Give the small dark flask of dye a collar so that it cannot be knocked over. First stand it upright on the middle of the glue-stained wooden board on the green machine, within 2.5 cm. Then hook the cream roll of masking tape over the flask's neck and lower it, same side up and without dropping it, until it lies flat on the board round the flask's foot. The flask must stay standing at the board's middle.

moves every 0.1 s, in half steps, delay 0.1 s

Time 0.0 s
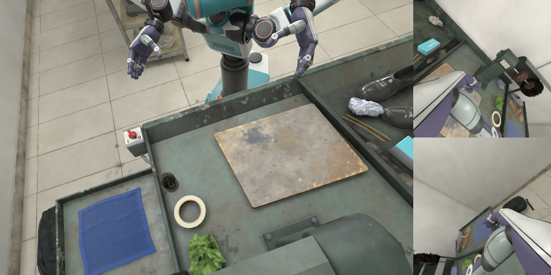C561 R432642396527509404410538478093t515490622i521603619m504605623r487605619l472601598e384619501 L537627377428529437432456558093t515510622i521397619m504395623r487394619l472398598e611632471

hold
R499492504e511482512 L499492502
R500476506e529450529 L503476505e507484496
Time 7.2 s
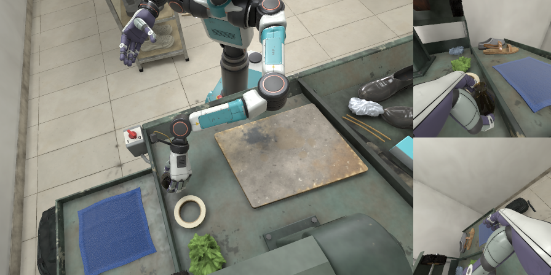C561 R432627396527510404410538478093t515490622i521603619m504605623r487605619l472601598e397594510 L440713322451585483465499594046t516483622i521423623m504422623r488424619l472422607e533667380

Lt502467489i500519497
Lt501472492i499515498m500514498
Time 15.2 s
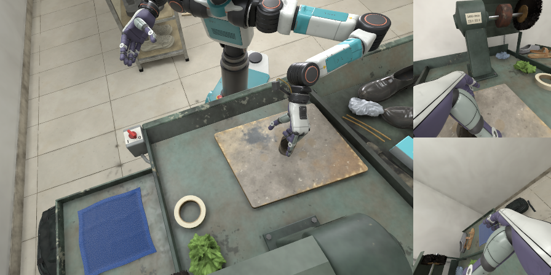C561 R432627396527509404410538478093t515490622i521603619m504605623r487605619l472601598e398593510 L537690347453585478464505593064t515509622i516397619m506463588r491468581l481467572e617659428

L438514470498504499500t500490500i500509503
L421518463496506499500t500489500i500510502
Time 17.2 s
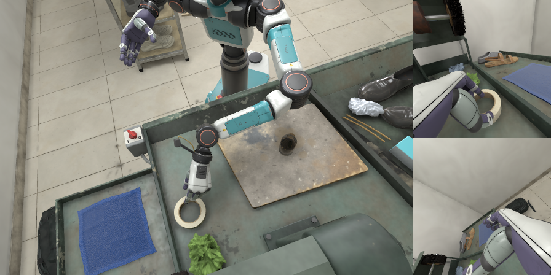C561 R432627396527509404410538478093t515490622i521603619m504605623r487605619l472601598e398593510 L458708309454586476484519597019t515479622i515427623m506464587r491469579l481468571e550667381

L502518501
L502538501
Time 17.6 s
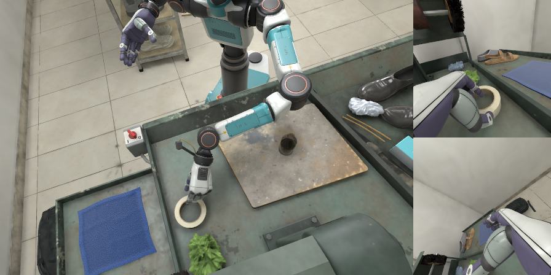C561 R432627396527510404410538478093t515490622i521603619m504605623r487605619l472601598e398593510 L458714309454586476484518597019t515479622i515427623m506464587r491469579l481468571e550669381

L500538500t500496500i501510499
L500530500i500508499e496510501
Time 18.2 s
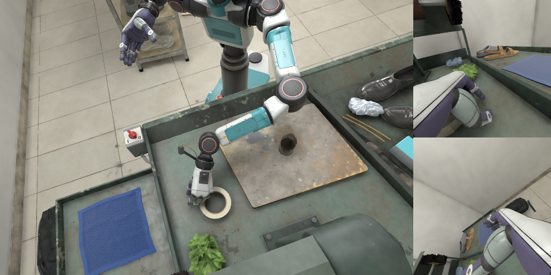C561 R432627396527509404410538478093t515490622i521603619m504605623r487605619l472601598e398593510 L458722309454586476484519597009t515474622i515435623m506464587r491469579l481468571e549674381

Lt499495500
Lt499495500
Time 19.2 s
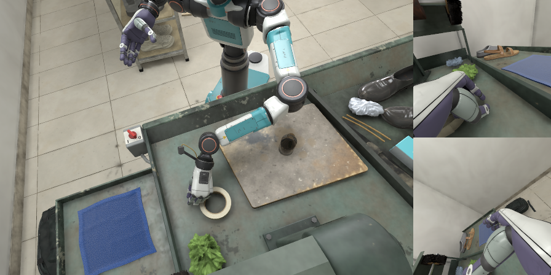C561 R432627396527510404410538478093t515490622i521603619m504605623r487605619l472601598e398593510 L458722309454586476484519597000t515461622i515436622m506463587r491469579l481468571e549674381

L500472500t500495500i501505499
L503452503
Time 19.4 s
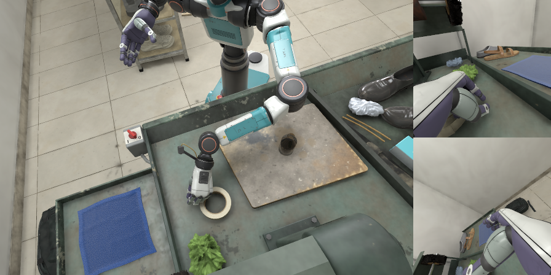C561 R432627396527510404410538478093t515490622i521603619m504605623r487605619l472601598e398593510 L458720309454586476484519597000t515460622i516439622m506463587r491469579l481468571e549673381

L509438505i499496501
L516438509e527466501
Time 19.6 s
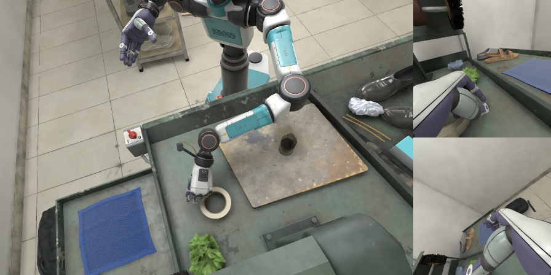C561 R432627396527509404410538478093t515490622i521603619m504605623r487605619l472601598e398593510 L459713310454585476484519597000t516459623i516440622m506463587r491469579l481468571e551670381

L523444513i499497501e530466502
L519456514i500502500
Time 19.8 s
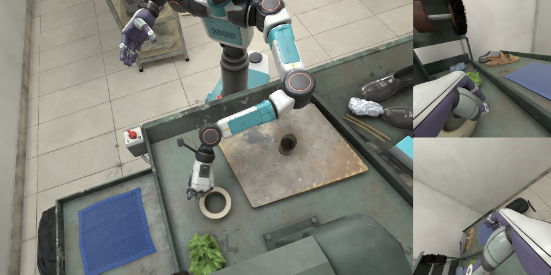C561 R432627396527509404410538478093t515490622i521603619m504605623r487605619l472601598e398593510 L461706311454585476484519597000t516460623i516436622m506463587r491469579l481468571e555666381

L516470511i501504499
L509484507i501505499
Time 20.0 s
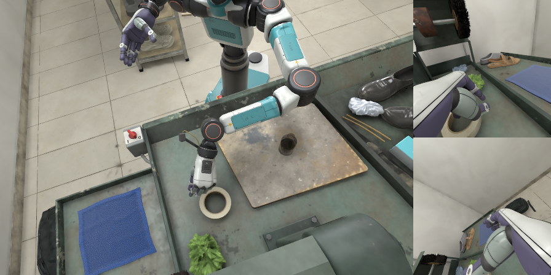C561 R432627396527509404410538478093t515490622i521603619m504605623r487605619l472601598e398593510 L462703312454585476484519597000t516460623i516438622m506463587r491469579l481468571e556665381

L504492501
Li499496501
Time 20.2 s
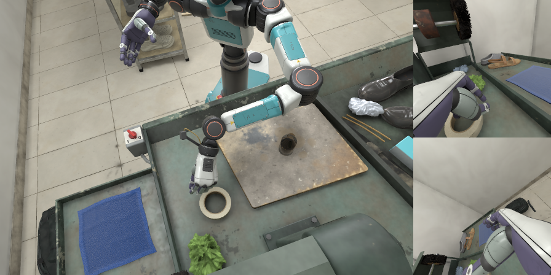C561 R432627396527510404410538478093t515490622i521603619m504605623r487605619l472601598e397593510 L463702312454586476484519597000t516459623i517441621m506463587r491469579l481468571e557664382

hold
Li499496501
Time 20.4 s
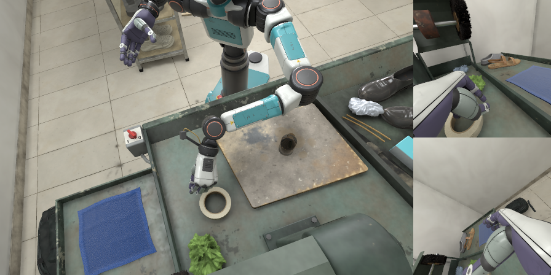C561 R432627396527510404410538478093t515490622i521603619m504605623r487605619l472601598e398593510 L463702312454586476484519597000t516460623i516438622m506463587r491469579l481468571e557664382

L504502501t499505499i500502500
L519510505500496500500t500509499i500499500
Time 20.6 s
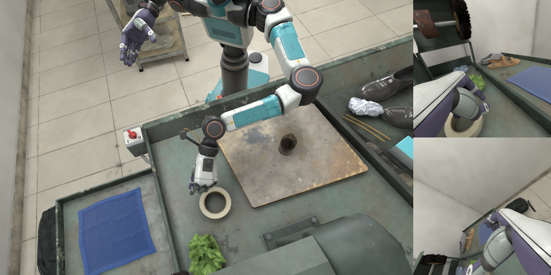C561 R432627396527510404410538478093t515490622i521603619m504605623r487605619l472601598e398593510 L463702312454586476484519597000t516460623i516437622m506463587r491469579l481468571e557664382

L539518509500492500500t499512499i499496501
L554524513500490500500t500512500i499491501
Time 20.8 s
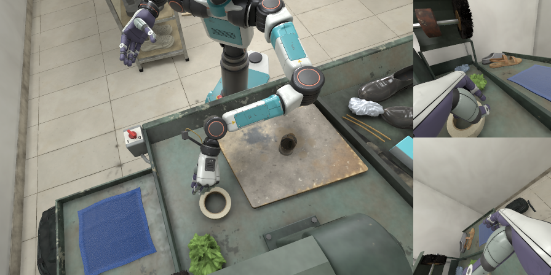C561 R432627396527510404410538478093t515490622i521603619m504605623r487605619l472601598e398593510 L468704313455586475481519596002t515467622i516437622m506463587r491469579l481468571e561665382

L560526515501490498500t500512500i500490501
L549522512501492498500i500493500
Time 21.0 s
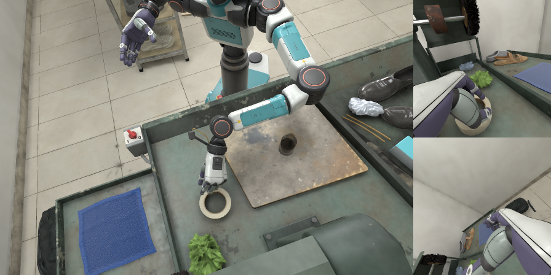C561 R432627396527510404410538478093t515490622i521603619m504605623r487605619l472601598e398593510 L473707315456586473478519596009t515472622i515432623m506463587r491469579l481468571e563666383

L533514507500494500500e523498507
L517506505
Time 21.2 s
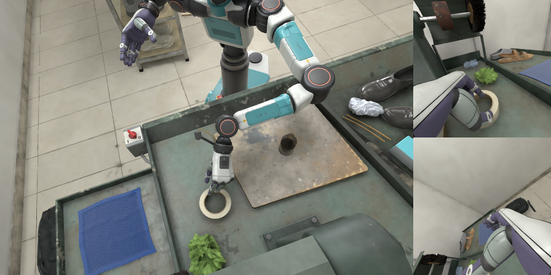C561 R432627396527510404410538478093t515490622i521603619m504605623r487605619l472601598e398593510 L478709316457586472475519595017t515478622i515428623m506463587r491469579l481468571e568667385

hold
hold
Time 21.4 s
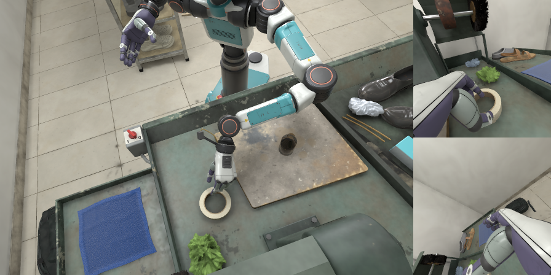C561 R432627396527509404410538478093t515490622i521603619m504605623r487605619l472601598e398593510 L479709316457586472475519595018t515479622i515427623m506463587r491469579l481468571e570667385

hold
L500502500
L499516502
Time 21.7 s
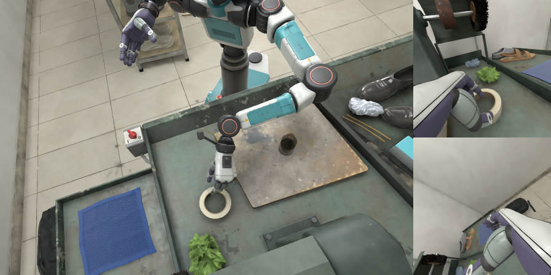C561 R432627396527509404410538478093t515490622i521603619m504605623r487605619l472601598e398593510 L479710316457586472475519595018t515479622i515427623m506463587r491469579l481468571e569666385

L501532502
L501540502
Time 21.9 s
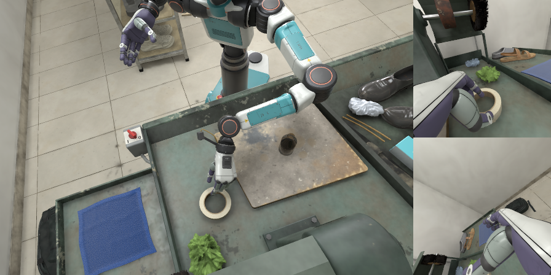C561 R432627396527509404410538478093t515490622i521603619m504605623r487605619l472601598e398593510 L479712316457586472475519595018t515479622i515427623m506463587r491469579l481468571e569668385

L499540502t500496500
L499536502t500493500i500503500
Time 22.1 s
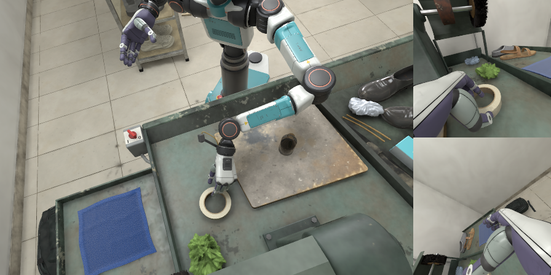C561 R432627396527510404410538478093t515490622i521603619m504605623r487605619l472601598e398593510 L479716316457586472475518595018t515479622i515427623m506463587r491469579l481468571e569669385

L502528501
L500514500t500494500
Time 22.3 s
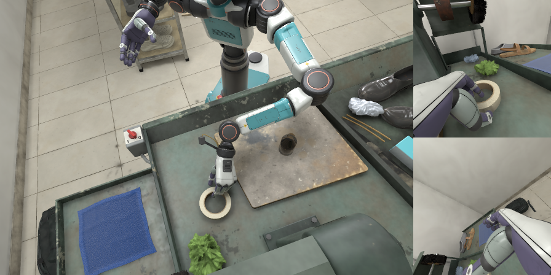C561 R432627396527510404410538478093t515490622i521603619m504605623r487605619l472601598e398593510 L479720316457586472475519595015t515476622i515428623m506463587r491469579l481468571e569672385

Lt500495500i500503500
Lt500496500
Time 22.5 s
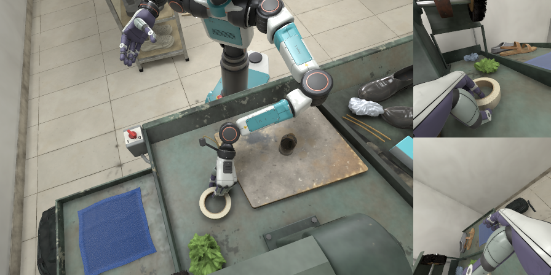C561 R432627396527510404410538478093t515490622i521603619m504605623r487605619l472601598e398593510 L479722316457586472475519595010t515472622i515430623m506463587r491469579l481468571e568673386

Lt500495500i500502500
Lt500495500i500503500
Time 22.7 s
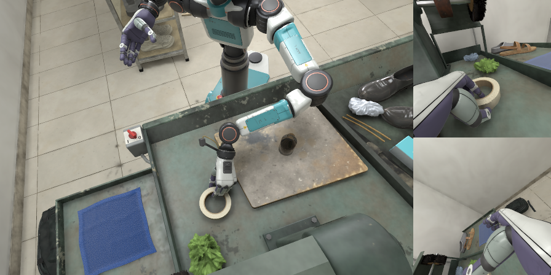C561 R432627396527509404410538478093t515490622i521603619m504605623r487605619l472601598e398593510 L479722316457586472475519595006t515469622i515432623m506463587r491469579l481468571e568673385

Lt500495500i500503500
Lt500496500i500503500
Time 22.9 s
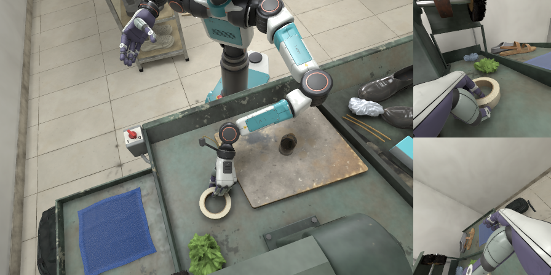C561 R432627396527509404410538478093t515490622i521603619m504605623r487605619l472601598e398593510 L479722316457586472475519595004t515467622i515432623m506463587r491469579l481468571e568673385

Lt500495500i500504500
Lt500499499i500501500
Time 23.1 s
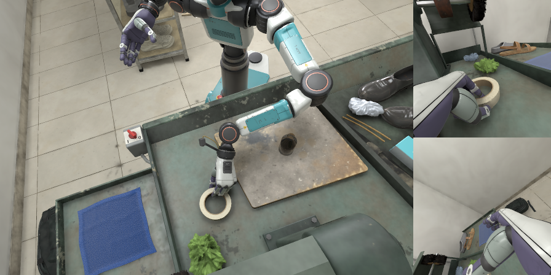C561 R432627396527510404410538478093t515490622i521603619m504605623r487605619l472601598e398593510 L479722316457586472475519595000t515464623i515434623m506463587r491469579l481468571e568673385

L502500501t501484493i502517496m500501498r500501497l501500498
Lt504470483i506532488m500502496r500501496l502501496
Lt507460474i509543479m500502496r500501496
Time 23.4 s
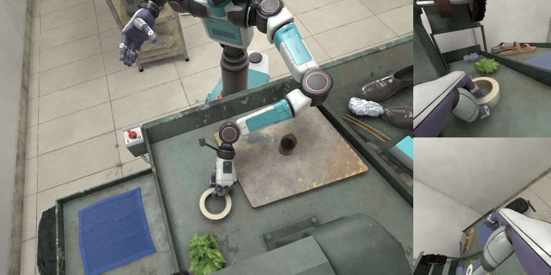C561 R432627396527510404410538478093t515490622i521603619m504605623r487605619l472601598e398593510 L479722316457586472475519595000t515463622i515435623m506464587r491469578l482468570e568673386

L500490500m500502496r500501496l502501496
L500474500m501502496r500501496l502501496
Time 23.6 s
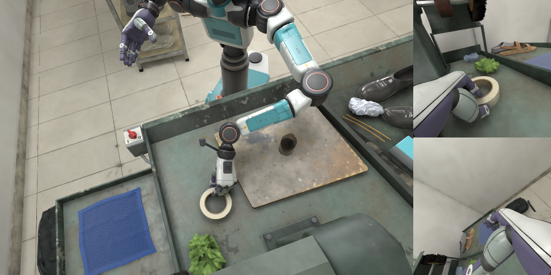C561 R432627396527510404410538478093t515490622i521603619m504605623r487605619l472601598e398593510 L479722316457586472475518595000t516462622i516437622m506465584r492469576l483469567e569673386

L501454502t506462475m501502496r500501496e504474499
L507440506m501501496r500501496l501501496
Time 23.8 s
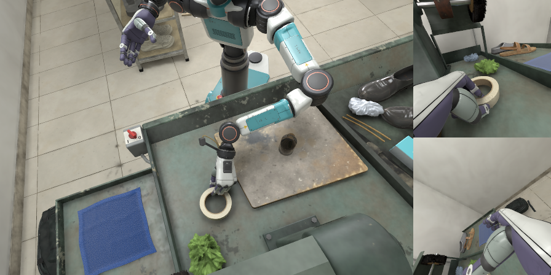C561 R432627396527510404410538478093t515490622i521603619m504605623r487605619l472601598e398593510 L479720316457586472475519595000t516462622i516437622m506466582r492470574l483469565e569672385

L514436508m500501496r500501496l501501496
L521442512
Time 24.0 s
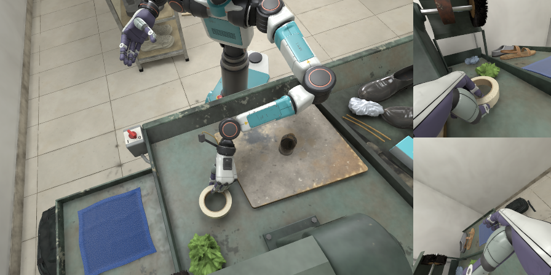C561 R432627396527509404410538478093t515490622i521603619m504605623r487605619l472601598e398593510 L480713317457586472475519595000t516462622i516437622m507467580r492471572l484470563e570668386

L521452514m500501496r500501496l500500498
L515464513m500501496r500501496
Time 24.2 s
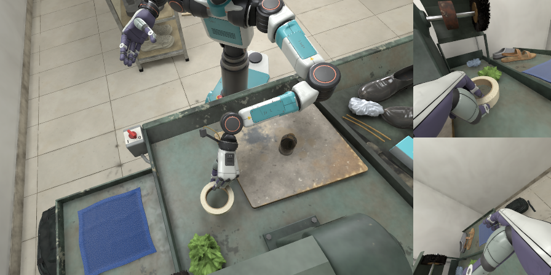C561 R432627396527510404410538478093t515490622i521603619m504605623r487605619l472601598e397593510 L482707318457586472475519595000t516462622i516437622m507467578r492471570l484470560e573666387

L509480507
L503492503m500501496r500500496l500499499
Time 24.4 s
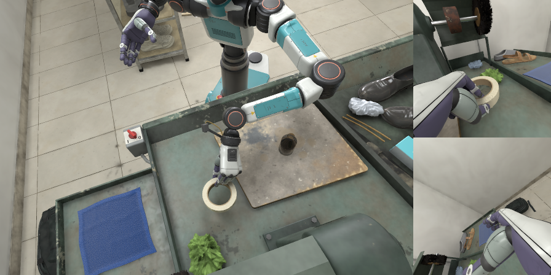C561 R432627396527509404410538478093t515490622i521603619m504605623r487605619l472601598e398593510 L484703320457586472475519595000t516462622i516437622m507467576r492472568l483470559e575664387

hold
Lm500500497l500499499
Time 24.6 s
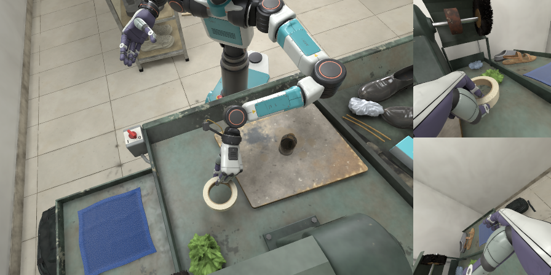C561 R432627396527510404410538478093t515490622i521603619m504605623r487605619l472601598e398593510 L484702320457586472475518595000t516462622i516437622m507468573r492472566l483470557e576664388

hold
L509494507m500499498r500499497
L524486517501502498500
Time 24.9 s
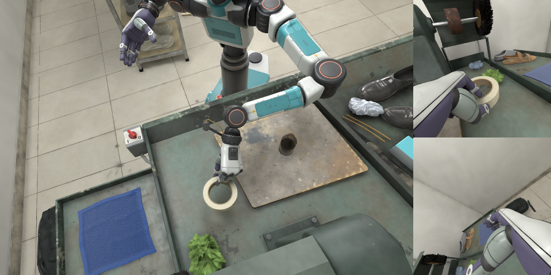C561 R432627396527510404410538478093t515490622i521603619m504605623r487605619l472601598e398593510 L484702320457586472475518595000t516462622i516437622m507468572r492472565l483469557e576664388

L542478529501504498500e549484524
L557472541500506500500e563482535
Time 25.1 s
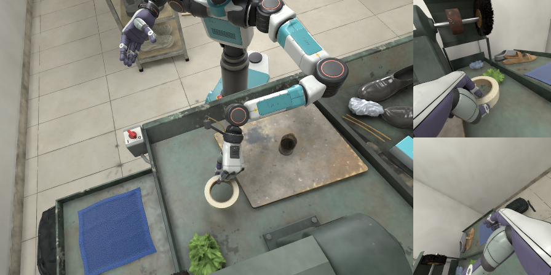C561 R432627396527510404410538478093t515490622i521603619m504605623r487605619l472601598e398593510 L488700322458586473476518595000t516462622i516437622m507467571r492471564l483469557e581662390

L567468550500508500500e574486546
L574466552500510500500e579488558
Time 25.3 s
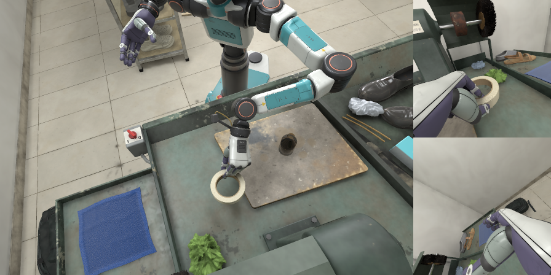C561 R432627396527510404410538478093t515490622i521603619m504605623r487605619l472601598e397594510 L495697327457586474478518596000t516462622i516437622m507467570r492471564l483469557e590661395

L576464555501510498500e581488567
L578464556501510498500
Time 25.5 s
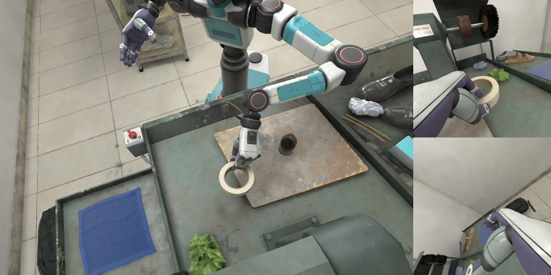C561 R432627396527510404410538478093t515490622i521603619m504605623r487605619l472601598e398593510 L501695332456586475481519596000t516462622i516437622m507467570r492471564l483469557e594660399

L576466555502510501500
L578472556502510501500
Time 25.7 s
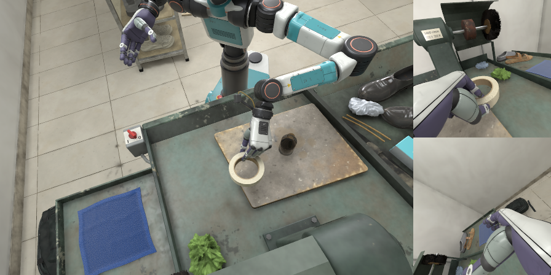C561 R432627396527509404410538478093t515490622i521603619m504605623r487605619l472601598e398593510 L510691338456587476484519597000t516462622i516437622m507467570r492471564l483469557e603659407

L580476556501508498500
L581480559501508498500
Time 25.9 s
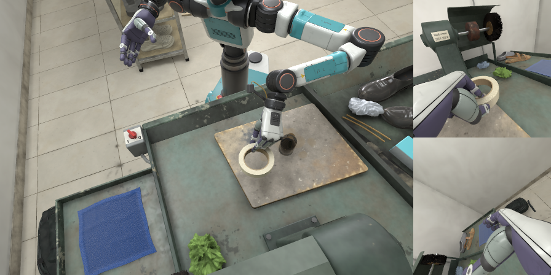C561 R432627396527510404410538478093t515490622i521603619m504605623r487605619l472601598e397593510 L518688344455587479488518598000t516462622i516437622m507467570r492471564l483469557e611659417

L579486558502510499500
L579490558502510501500e545510613
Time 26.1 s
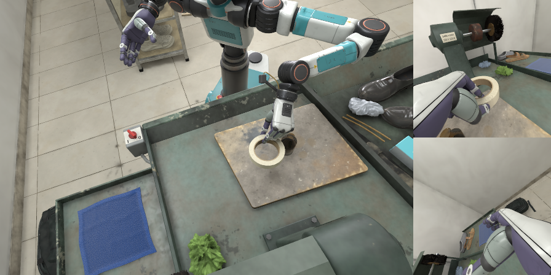C561 R432627396527510404410538478093t515490622i521603619m504605623r487605619l472601598e398593510 L527686351455587480491518598000t516462622i516437622m507467570r492471564l483469557e617659428

L576496555500510500500e535514612
L569500549501508498500e522510598
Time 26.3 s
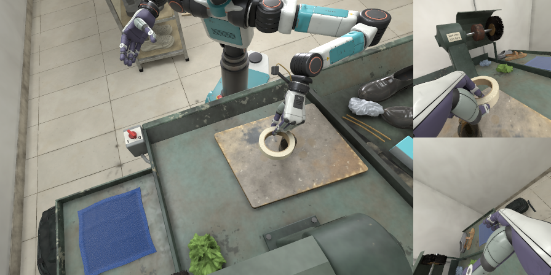C561 R432627396527510404410538478093t515490622i521603619m504605623r487605619l472601598e398593510 L536685357454587482495517598000t516462622i516437622m507467570r492471564l483469557e622660440

L555502539502506499500e513504579
L542502529500506500500e506504560
